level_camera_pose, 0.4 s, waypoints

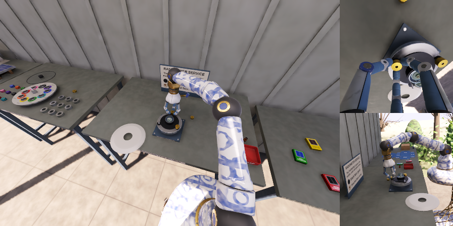R 18 585 537, -3 99 -13, -26 -13 -96, 22, tips 0 -18 146, 17 9 147, -17 10 147. Base. Head 17 48. Camera 673, 0 74 67, 100 0 0
R504646384497599487474487404022t500500500i500500500m500500500 B500500500 E500500

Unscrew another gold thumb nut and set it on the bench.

R504645384497599488407493463030t500495499i503503499m496502500 E499500
